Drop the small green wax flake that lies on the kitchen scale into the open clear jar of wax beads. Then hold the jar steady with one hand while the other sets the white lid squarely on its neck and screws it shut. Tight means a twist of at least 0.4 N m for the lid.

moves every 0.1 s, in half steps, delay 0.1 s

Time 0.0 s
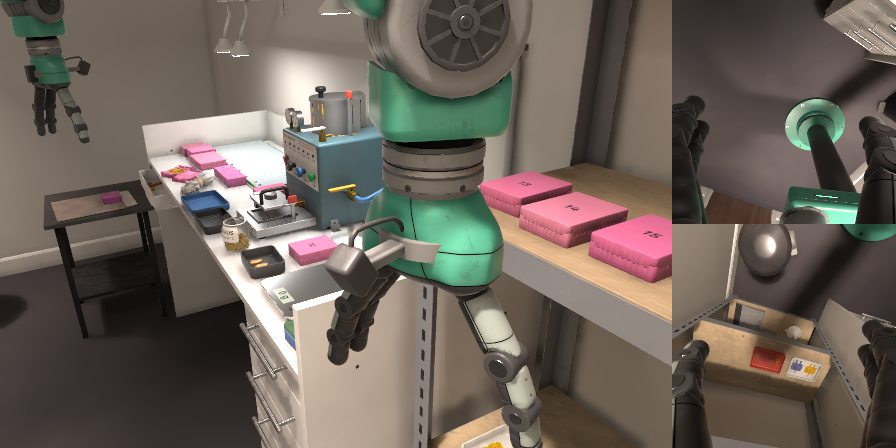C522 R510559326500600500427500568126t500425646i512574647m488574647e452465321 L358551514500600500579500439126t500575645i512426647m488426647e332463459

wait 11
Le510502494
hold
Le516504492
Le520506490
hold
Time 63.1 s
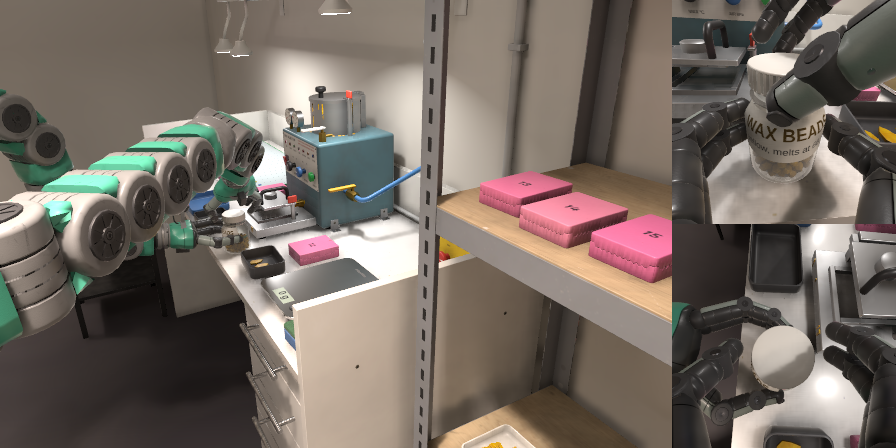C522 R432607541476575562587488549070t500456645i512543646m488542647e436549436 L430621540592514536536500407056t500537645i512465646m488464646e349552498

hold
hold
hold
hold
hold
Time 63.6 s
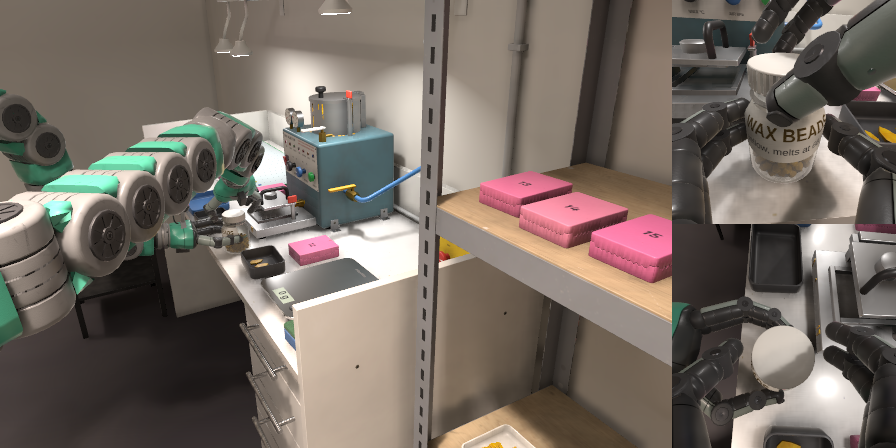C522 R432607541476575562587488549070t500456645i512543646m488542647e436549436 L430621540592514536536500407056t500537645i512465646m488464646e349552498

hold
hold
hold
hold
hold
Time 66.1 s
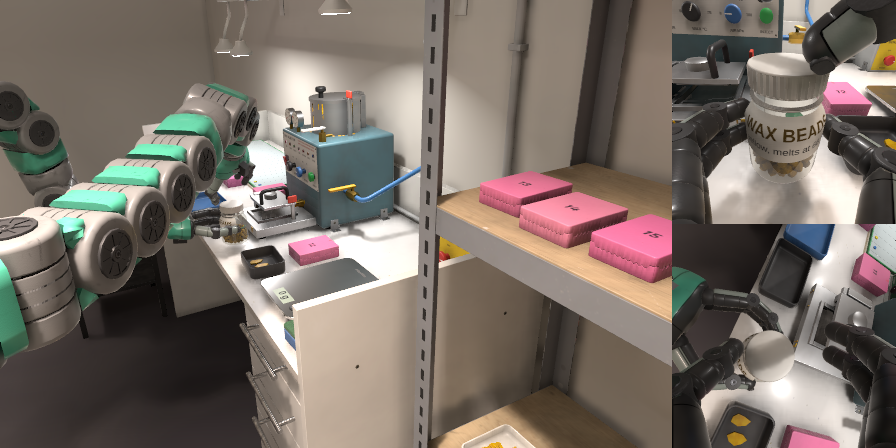C522 R431592539476577560555460573069t500456645i512542646m488542647e437548436 L430614538592514536536500407056t500537645i512465646m488464646e349546496

R492486472503426444500 L494488471
R489492467497422443500 L491490466
R490494461495418442500 L488490462
R487496456491414444500 L490496457
R487498456489412448500 L490498454
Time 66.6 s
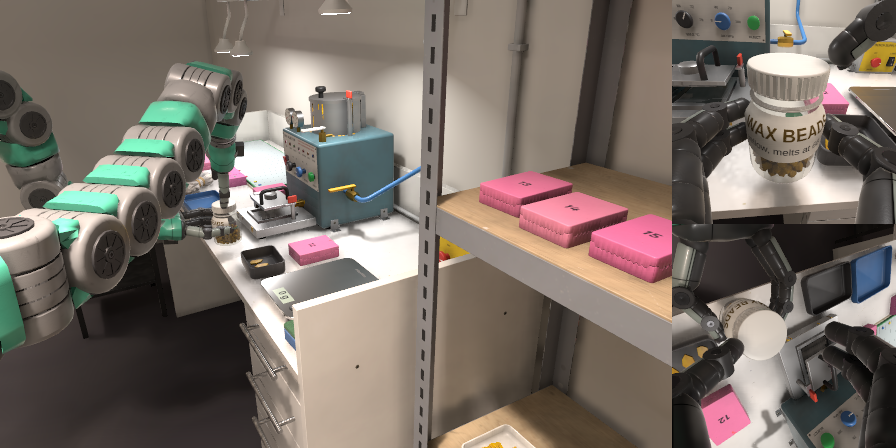C522 R429589529483589543462454580068t500456645i512542646m488542647e431543439 L427611528592514536536500407056t500537645i512465646m488464646e349540490

R487498452485410453500 L488500454
R486500450483406457500 L487502452
R488504454481408462500 L489500455e488498491
R488502458480410468500e448444518 L490498457e484498493
R488500458480408472500e444436516 L491500459
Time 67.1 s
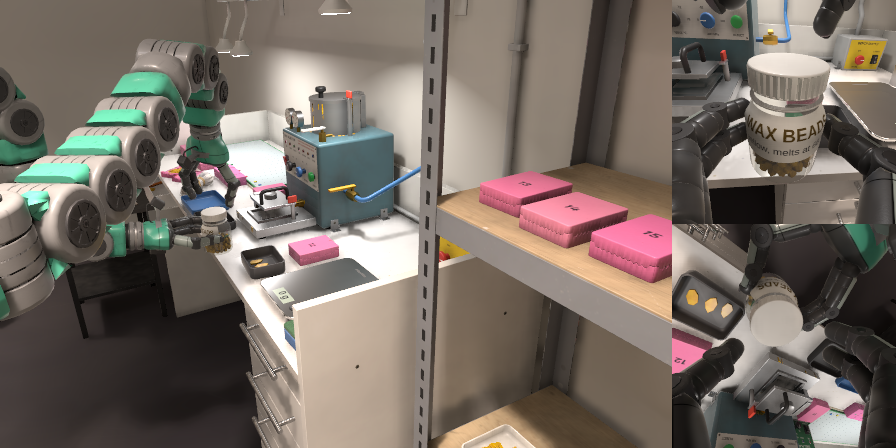C522 R426590517493598519403488522068t500456645i512542646m488542647e420531442 L424611516592514536536500407056t500537645i512465646m488464646e348539486

R486500459482406478500e441450515 L491500463
R488502462482408483500e450476514 L493500469
R489510467484410486500e462494512 L493500474e489500497
R494514478489414490500e479508508 L495500480e482502504
R495516489491418494500e486514508 L497500488e484504505
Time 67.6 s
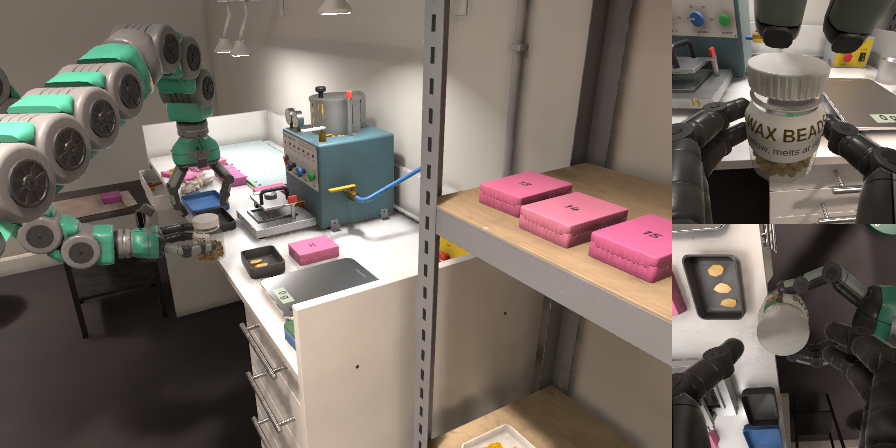C522 R424591508499600503414500450068t500456645i512542646m488542647e411523444 L422611508592515536536500407056t500537645i512465646m488464646e347539484

R498518497495436496500e495520508 Le490502504
R499520503497456499500e503524508
R503522505500476500500 L500500500
R499520503
R500516500
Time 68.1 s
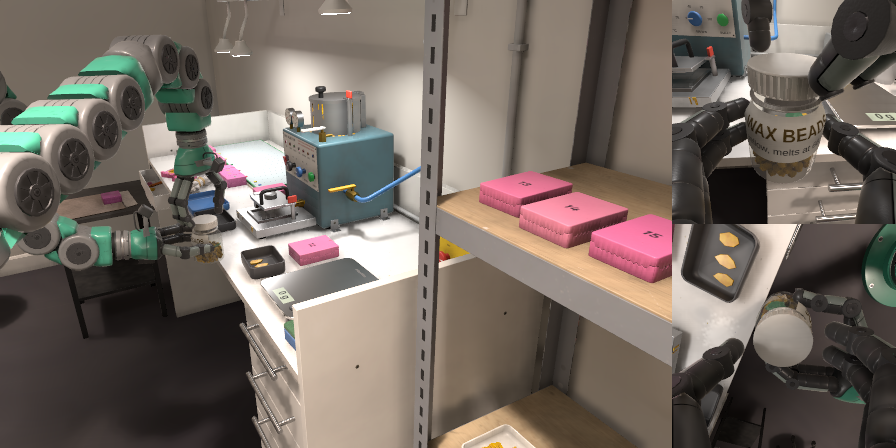C522 R424596507500600500443500418068t500456645i512542646m488542647e410527446 L422611507592514536536500407056t500537645i512465646m488464646e345539484

R500512500
hold
hold
hold
R500502500
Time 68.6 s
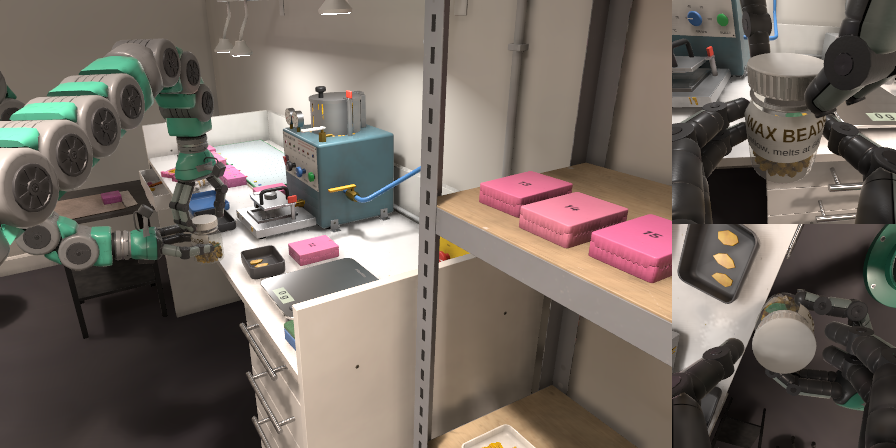C522 R424598507500600500443500418068t500456645i512542646m488542647e410527446 L422611507592514536536500407056t500537645i512465646m488464646e345539484

hold
hold
hold
hold
hold
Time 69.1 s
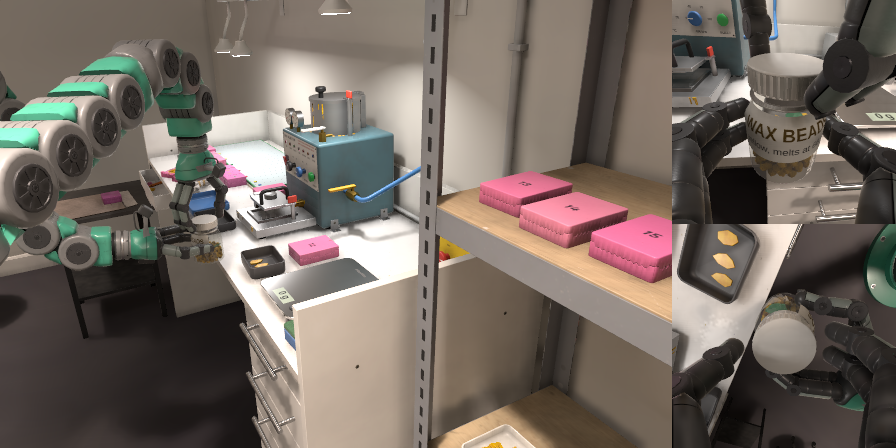C522 R424598507500600500443500418068t500456645i512542646m488542647e410527446 L422611507592514536536500407056t500537645i512465646m488464646e345539484

hold
hold
hold
hold
Rt500502500i500498500m500498500
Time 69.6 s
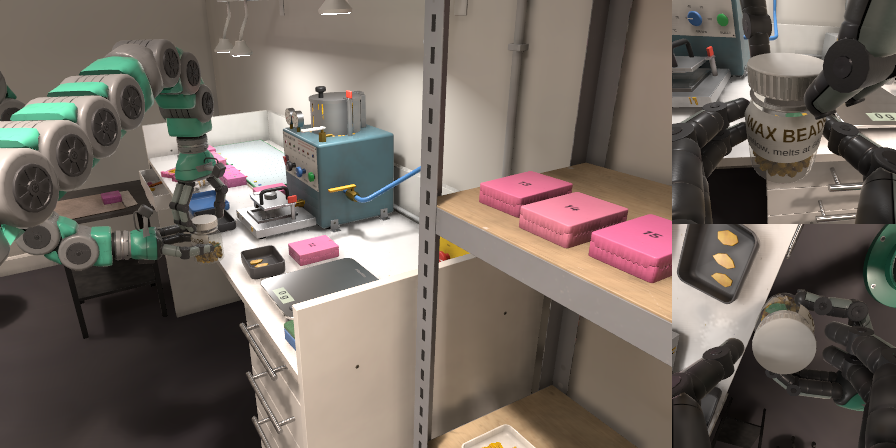C522 R424598507500600500443500418068t500456645i512542646m488542647e410527446 L422611507592514536536500407056t500537645i512465646m488464646e345539484

Rt500505500i500495500m500495500
Rt500505500i500495500
Rt500505500i500495500m500495500
Rt500505500i500495500m500495500
Rt500505500i500495500m500495500
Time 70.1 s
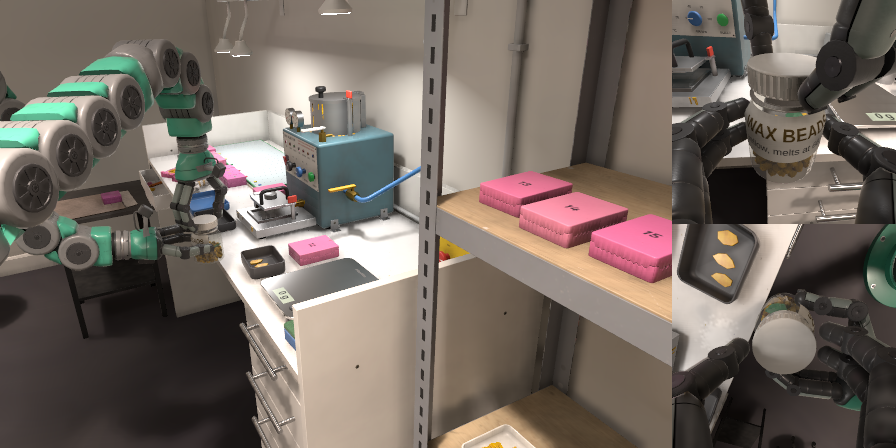C522 R424598507500600500443500418058t500462645i512537646m488537647e410527446 L422611507592514536536500407056t500537645i512465646m488464646e345539484

Rt500505500i500495500m500495500
Rt500505500i500495500m500495500
Rt500501500i500495500m500499500
Rt500501500i500499500
Rt500511497i500493498m500491498
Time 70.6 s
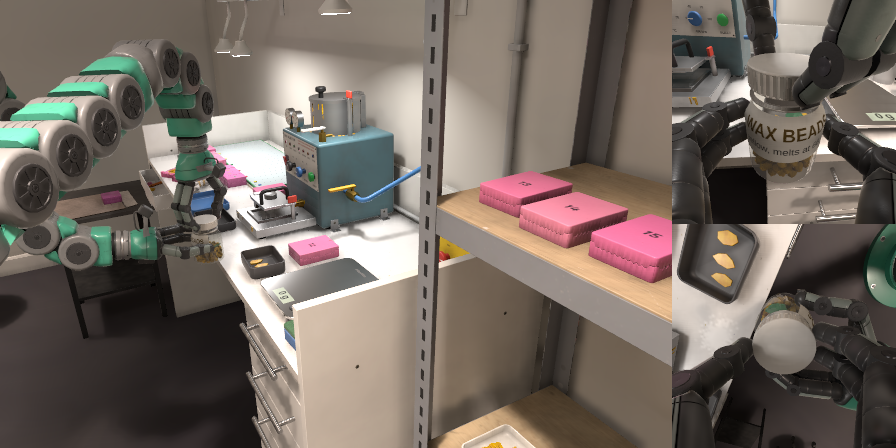C522 R424598507500600500443500418049t500466646i512531647m488533647e410527446 L422611507592514536536500407056t500537645i512465646m488464646e345539484

Rt500523493i500484496m500482496
Rt500532488i500477493m500476493
Rt500530489
Rt500530489i500476493m500475493
hold
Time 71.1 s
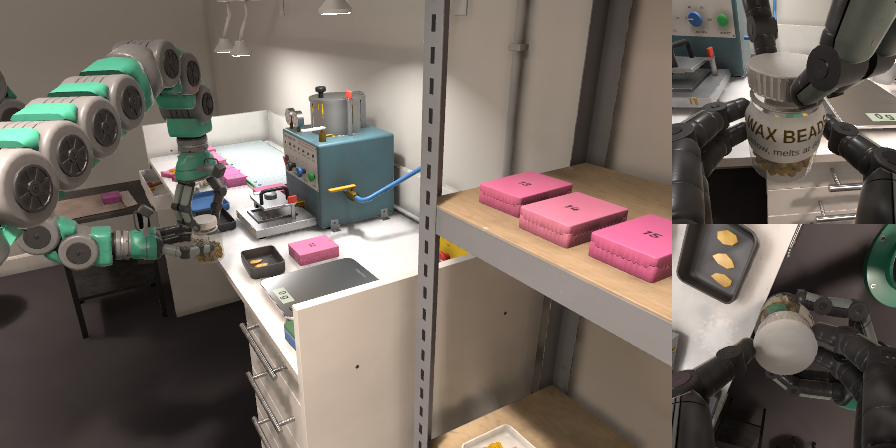C522 R424598507500600500443500418045t500469645i512530646m488531646e410527446 L422611507592514536536500407055t500537645i512465646m488464646e345539484

hold
hold
hold
hold
hold
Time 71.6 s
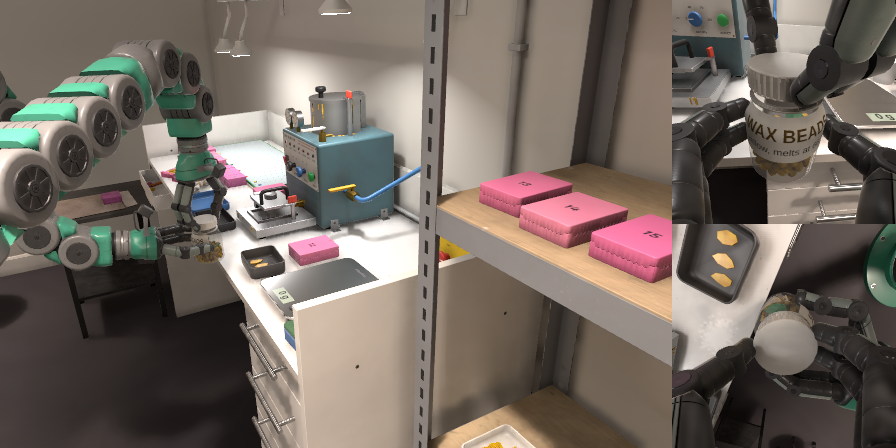C522 R424598507500600500443500418045t500469645i512530646m488531646e410527446 L422611507592514536536500407055t500537645i512465646m488464646e345539484

hold
hold
hold
hold
hold
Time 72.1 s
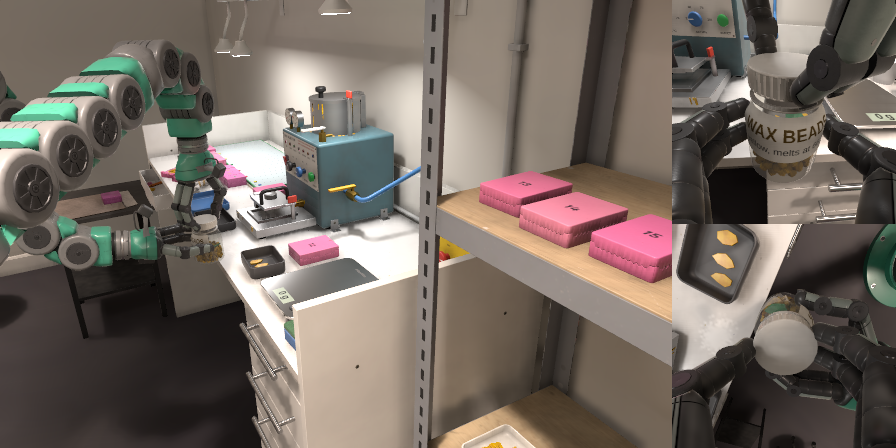C522 R424598507500600500443500418045t500469645i512530646m488531646e410527446 L422611507592514536536500407055t500537645i512465646m488464646e345539484

hold
hold
hold
R500500500
R500502500500504500500
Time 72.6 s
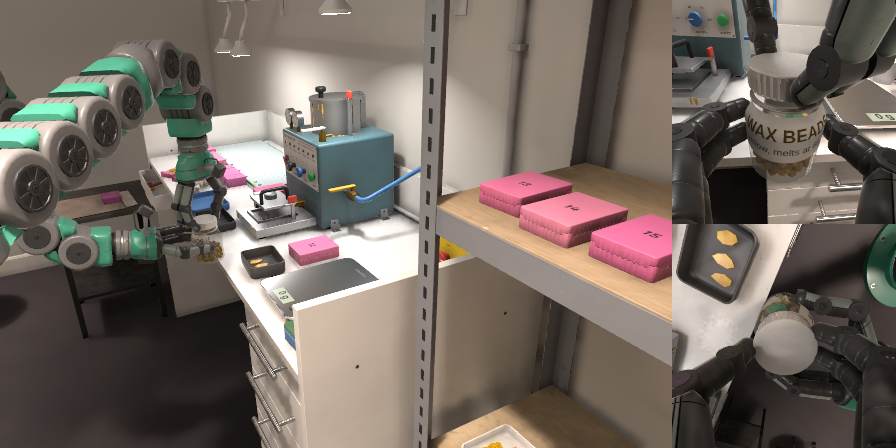C522 R424598507500600500443500418045t500469645i512530646m488531646e410527446 L422611507592514536536500407055t500537645i512465646m488464646e345539484

R500502500500524500500
R500500500500548500500
R500500500500574500500
R500500500500596500500
R500500500500608500500
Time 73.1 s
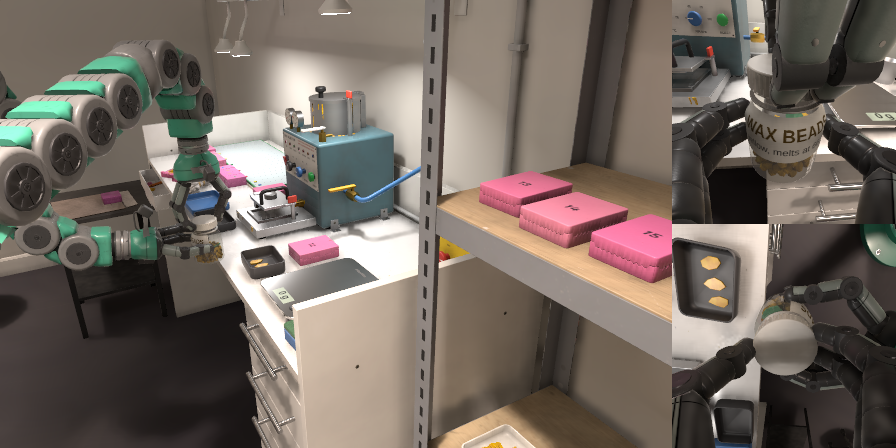C522 R424598507500600500414500448045t500469645i512530646m488531646e409527446 L422611507592514535536500407056t500537645i512465646m488464646e345539485

R500500500500610500500e477504505
R500500500500614500500e474514507
R499502498499614498500e478518506
R499502498499608498500e490508504
R499500498499604498500e497502502
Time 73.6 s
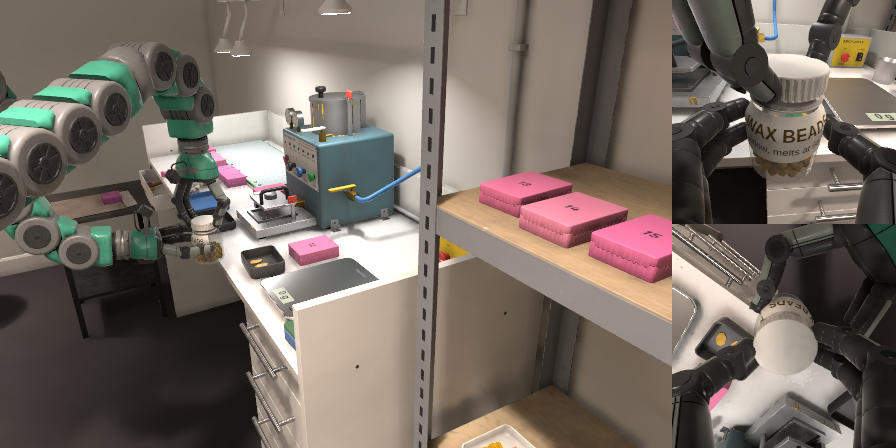C522 R424599507500600500416500555045t500469645i512530646m488531646e404528447 L422611507592514535536500407056t500537645i512465646m488464646e345539485

R500500500500604500500e498502501
R500502500500604500500e498502501
R500502500500602500500e498504501
R499500498500602500500e501500502
R499500498498602501500e499504503
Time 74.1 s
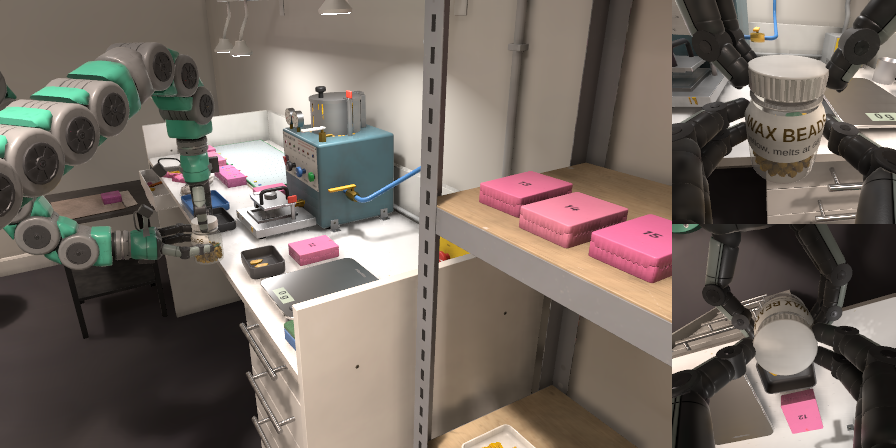C522 R423599507500600501486499599045t500469645i512530646m488531646e403528447 L422611507592515535536500407055t500537645i512465646m488464646e345539485

R500502500498604501500e501502502
R500502500500604500500e499506503
R500500500500602500500e501502502
R500500500500602500500e499506503
R500500500500604500500e501502502
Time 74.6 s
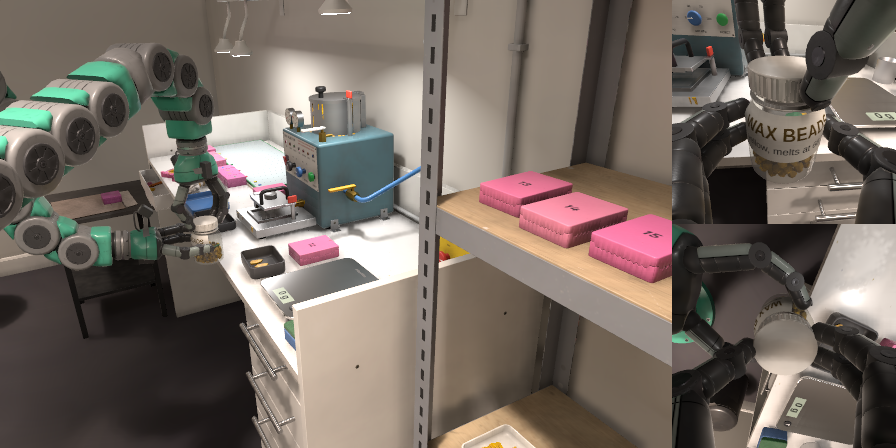C522 R423599507500600500572500569045t500469645i512530646m488531646e403529448 L422611507592515535536500407056t500538645i512465646m488464646e345539484

R500502500500604500500e501504502
R500500500500604500500e511490498
R500500500500606500500e508490497
R499500498501598502500e508492497
R499502498501588502500e506496499
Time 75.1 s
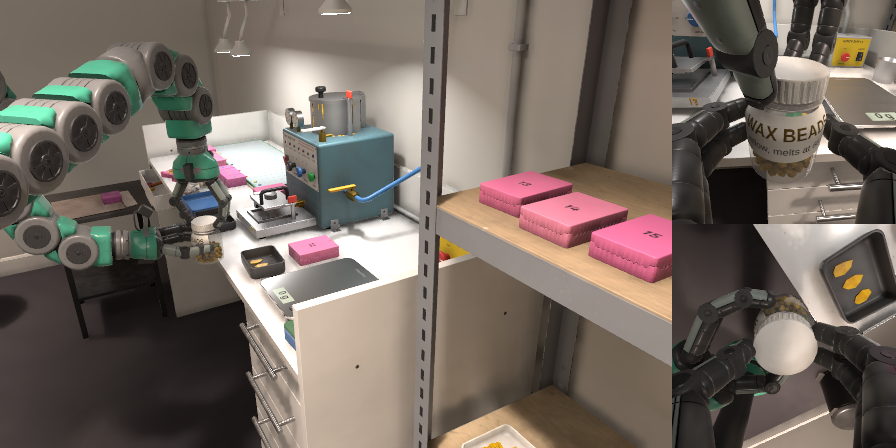C522 R423599507500600500596500473045t500469645i512530646m488531646e404528448 L422611507592514535536500407056t500538645i512465646m488464646e345539484

R500502500500576500500e508494497
R500502500500564500500
R500500500501542502500 Lt500469491m500527492
R500500500501520502500
hold
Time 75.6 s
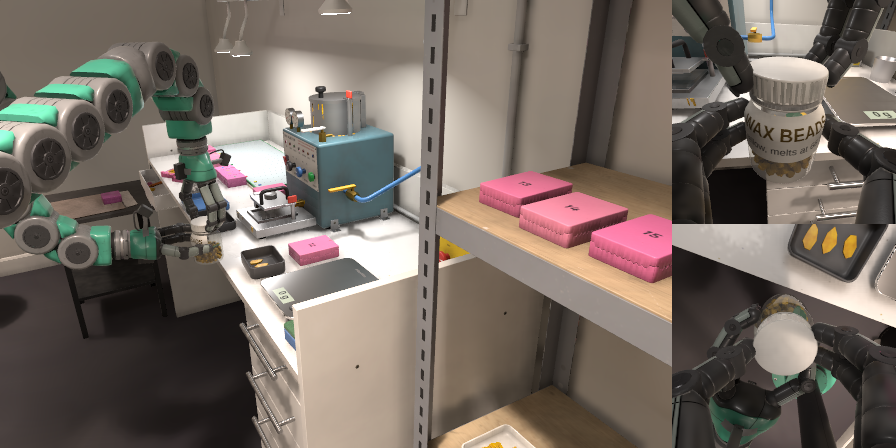C522 R423599507500600500575500434044t500469645i512530646m488531646e405528447 L422611507593514534534501406056t500537645i512464647m488464647e344539485

hold
hold
hold
hold
hold
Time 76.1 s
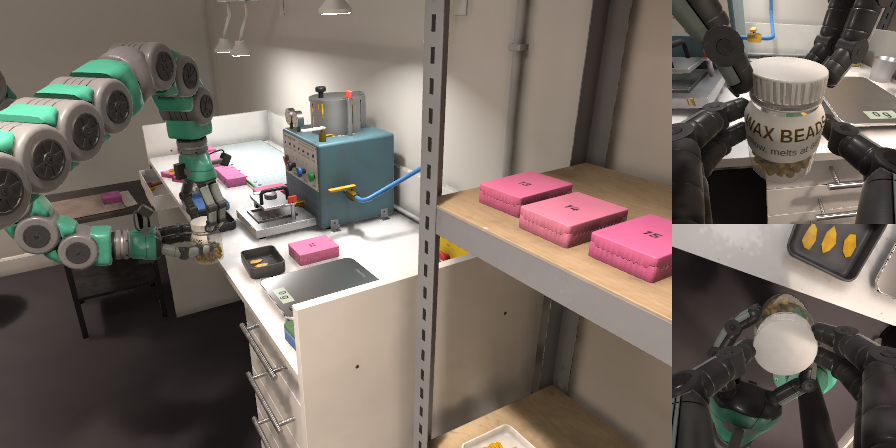C522 R423599507500600500575500434044t500469645i512530646m488531646e405528447 L422611507593514534534501406056t500537645i512464647m488464647e344539485

hold
hold
hold
hold
hold
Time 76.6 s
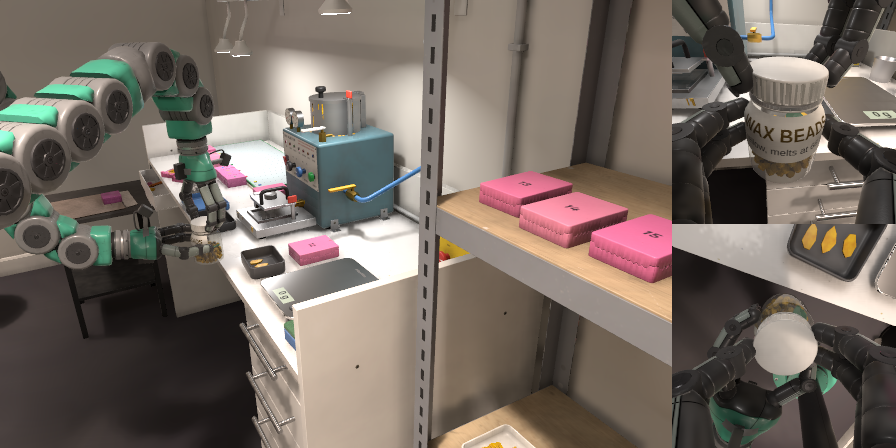C522 R423599507500600500575500434044t500469645i512530646m488531646e405528447 L422611507593514534534501406056t500537645i512464647m488464647e344539485

hold
hold
hold
hold
hold
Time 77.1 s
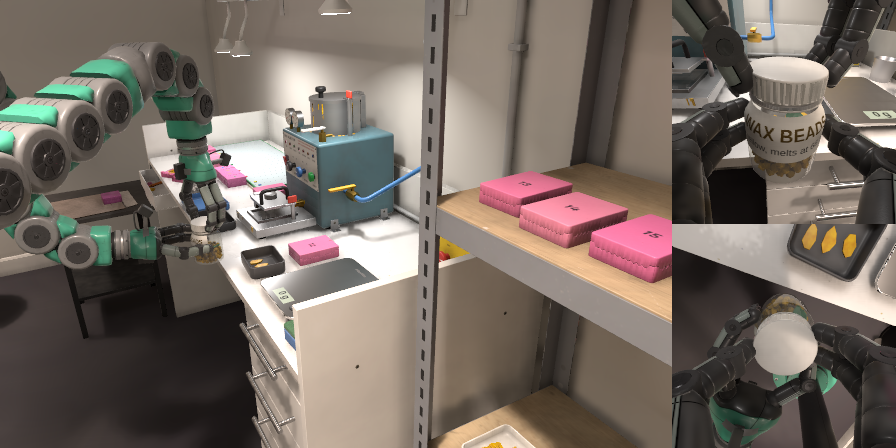C522 R423599507500600500575500434044t500469645i512530646m488531646e405528447 L422611507593514534534501406056t500537645i512464647m488464647e344539485

hold
hold
Rt500517496i500487497m500486497
Rt500502500i500499500m500499500
Rt500499500i500501500m500501500
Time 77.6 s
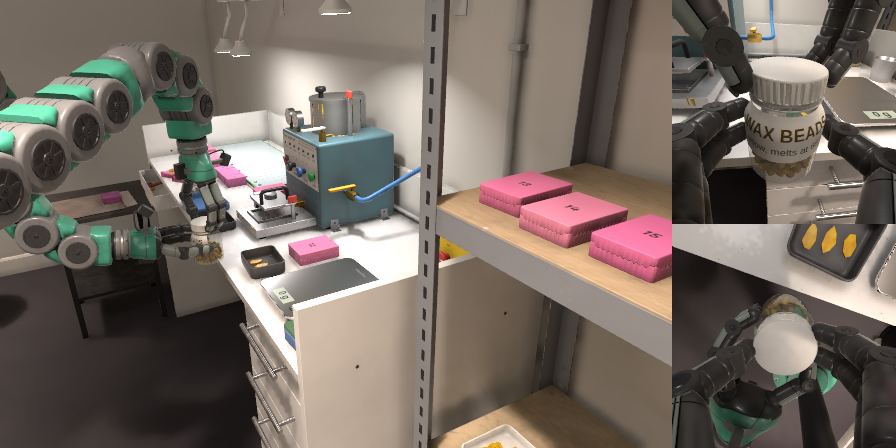C522 R423599507500600500575500434046t500468645i512530646m488531647e405528447 L422611507593514534534500406056t500537645i512464647m488464647e344539485

Rt500499500i500502500m500501500
Rt500499500i500502500m500502500
Rt500499500i500502500m500503500
Rt500492500i500509500m500508500 L500498500500498500500
Rt500487500i500514500m500510500
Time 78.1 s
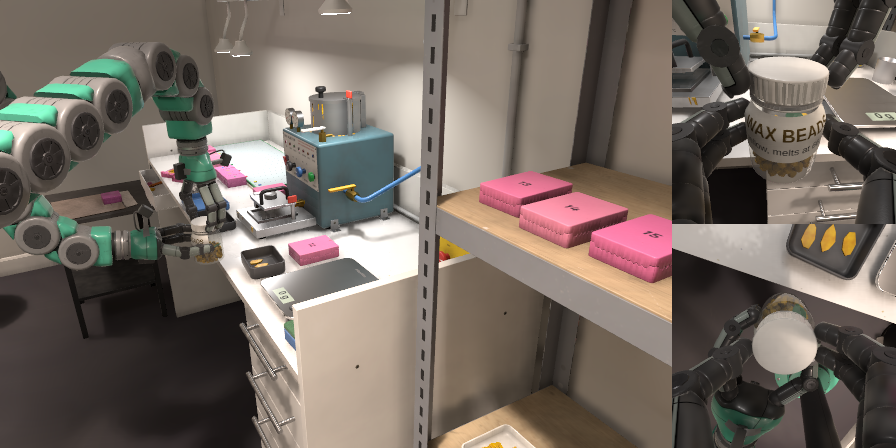C522 R423599507500600500574500432054t500464645i512535646m488536647e405528447 L422611507592514536536500407055t500537645i512465646m488464646e345539484

Rt500490500i500510500 L500500500
Rt500496500i500505500m500505500
hold
Ri500499500
hold
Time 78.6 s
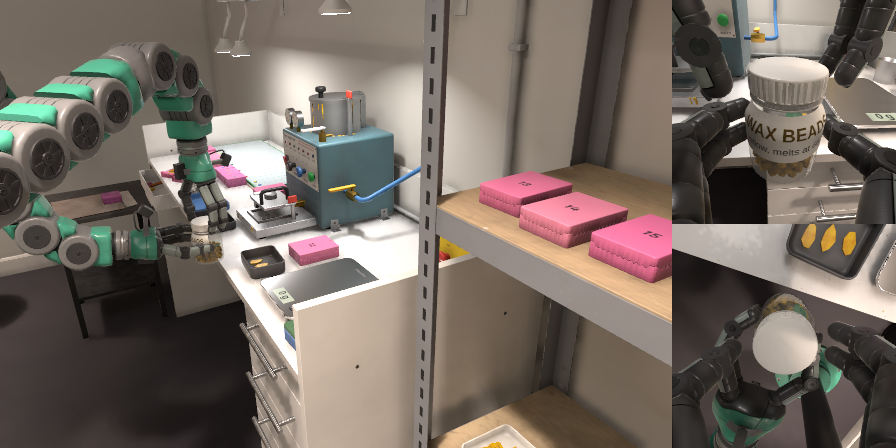C522 R423599507500600500574500432072t500455645i512544646m488544647e405527447 L422611507592514536536500407055t500537645i512465646m488464646e345539484

hold
hold
hold
hold
hold
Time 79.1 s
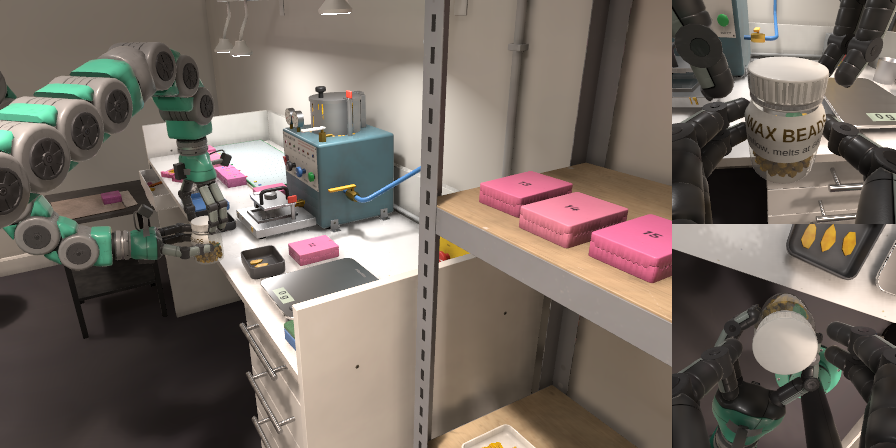C522 R423599507500600500574500432072t500455645i512544646m488544647e405528447 L422611507592514536536500407055t500537645i512465646m488464646e345539484

hold
hold
hold
R499474494
R497444483
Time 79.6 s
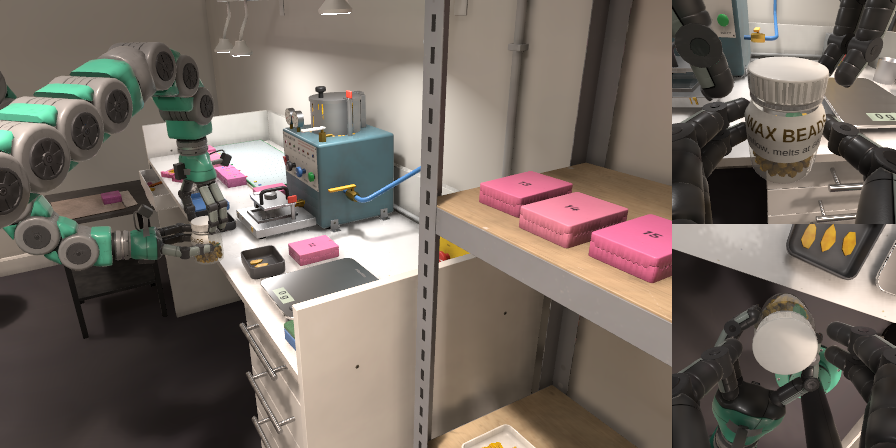C522 R423597507500600500574500432072t500455645i512544646m488544647e404526447 L422611507592514536536500407055t500537645i512465646m488464646e345539484

R494420471
R490408461 L501500502
R487410452 L505502520
R485410446 L511502545
R488428451 L514504560
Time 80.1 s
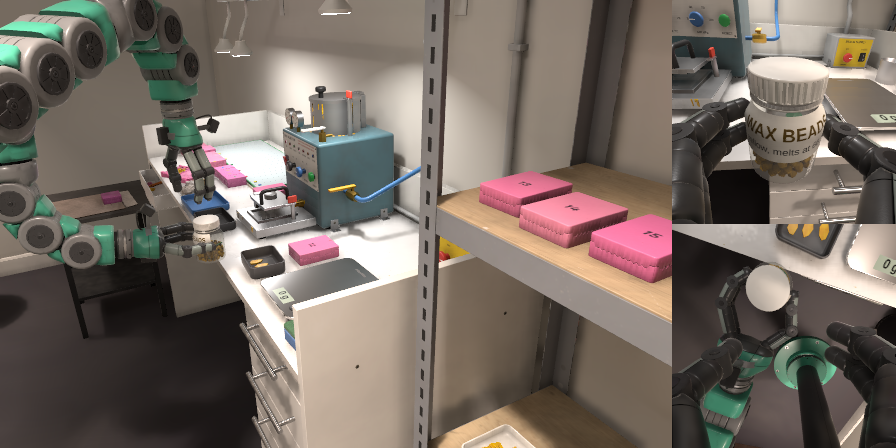C522 R421577497500600501574500432072t500455645i512544646m488544647e403507438 L423611510592514536536500407055t500537645i512465646m488464646e345539485

R490442461 L514504564
R494466475 L516504568
R497488492 L518506567
L517506565
L516506563
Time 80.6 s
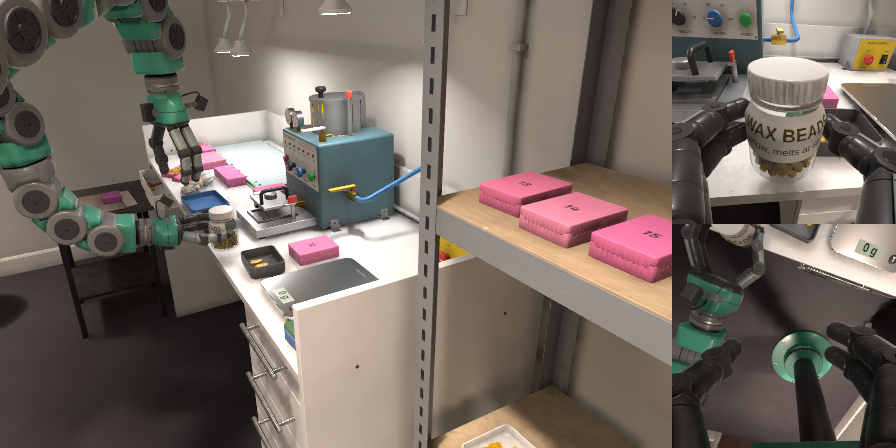C522 R419567490500600500574500432072t500455645i512544646m488544647e401493430 L428613529592514535536500407055t500537645i512465646m488464646e345543494

L514510560
L512522549
L508528532
L503534512
L499526503
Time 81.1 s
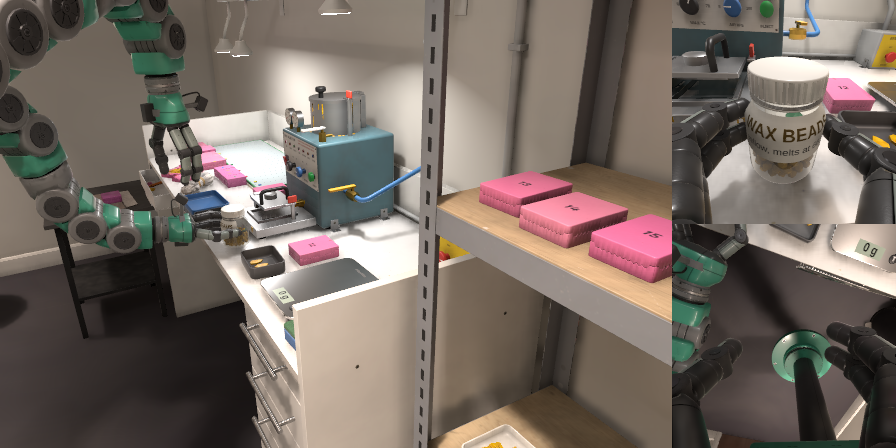C522 R419567490500600500574500432072t500455645i512544646m488544647e401493430 L430619540592515535536500407055t500537645i512465646m488464646e346551499

L500516500
L500508500
hold
hold
hold
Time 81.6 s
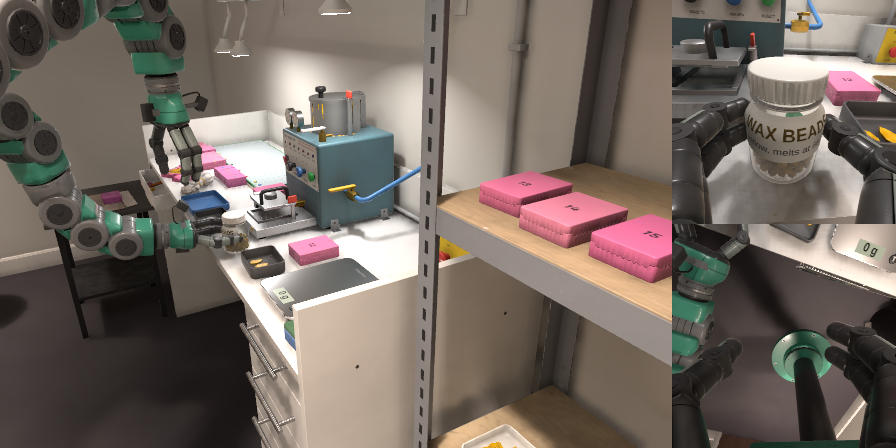C522 R419567490500600500574500432072t500455645i512544646m488544647e401493430 L430621540592514536536500407055t500537645i512465646m488464646e346553499

hold
hold
hold
hold
hold
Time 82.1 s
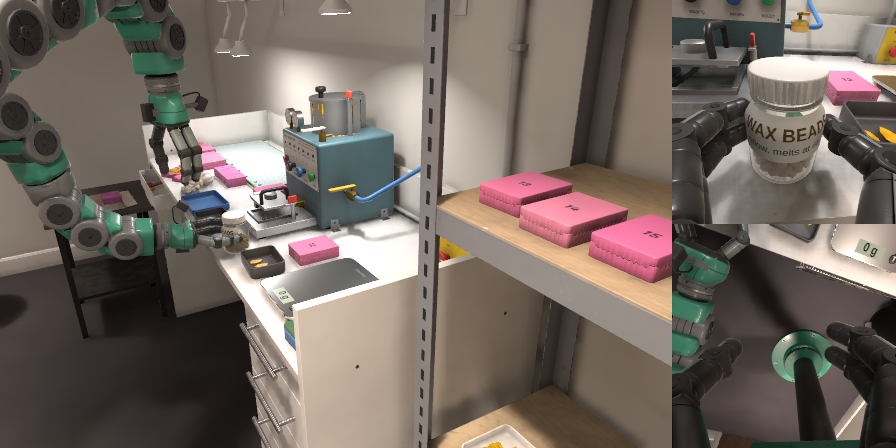C522 R419567490500600500574500432072t500455645i512544646m488544647e401493430 L430621540592514536536500407055t500537645i512465646m488464646e346553499

Lt500476495i500520496m500520496
Lt500492499i500507499m500507499
Lt500501500i500499500m500499500
hold
Lt500501500i500498500m500498500
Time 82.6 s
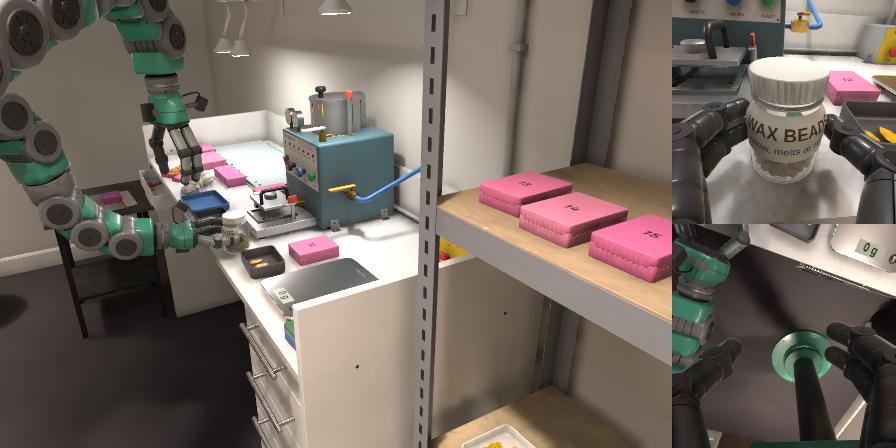C522 R419567490500600500574500432072t500455645i512544646m488544647e401493430 L430621540592514536536500407060t500540645i512463647m488463646e346553499

Lt500501500i500498500m500498500
Lt500505500i500494500m500494500
Lt500511500i500489500m500489500
Li500489500m500489500
Lt500506500m500493500
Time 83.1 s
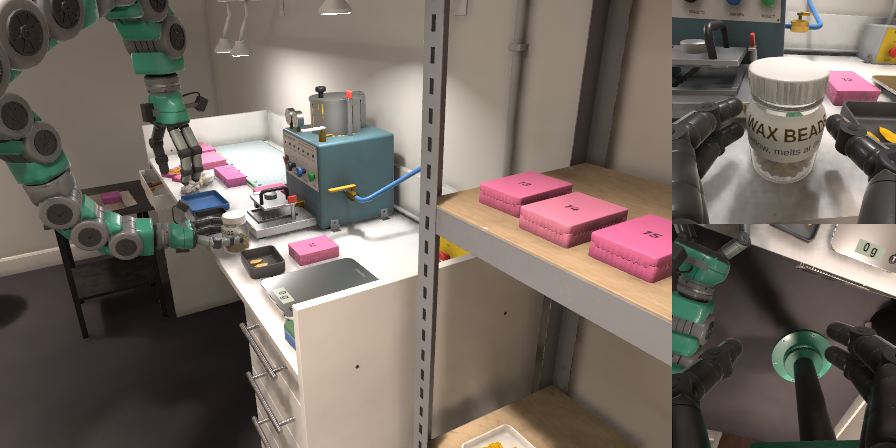C522 R419567490500600500574500432072t500455645i512544646m488544647e401493430 L430621540592514536536500407078t500549645i512454647m488453646e346553499

hold
hold
hold
hold
hold
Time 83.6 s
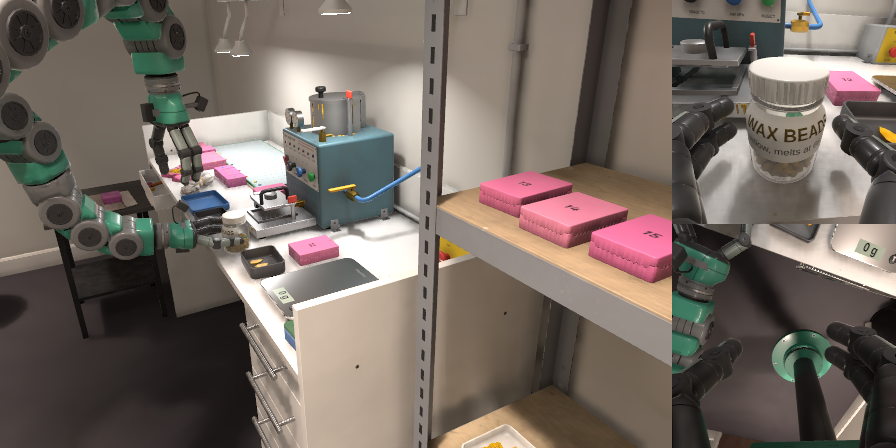C522 R419567490500600500574500432072t500455645i512544646m488544647e401493430 L430621540592514536536500407083t500551645i512450647m488451646e346553499

hold
hold
hold
L472496489
L441488478e455478500
